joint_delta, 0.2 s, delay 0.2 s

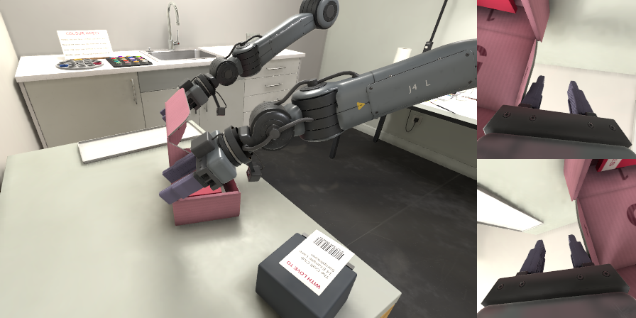R joints -30 4 -10 99 5 -13 6, 390 -185 153, 83 9 -56, -5 100 8, 47. L joints -22 16 -25 97 12 -15 15, 410 150 153, 81 -18 -56, 17 98 -8, 47. Torso joints 734. Base. Camera 421 552 441, -28 -81 -51, -95 30 4

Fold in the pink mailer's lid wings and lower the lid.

R513526492493422503546501 L516520492494416513547501 B500500500
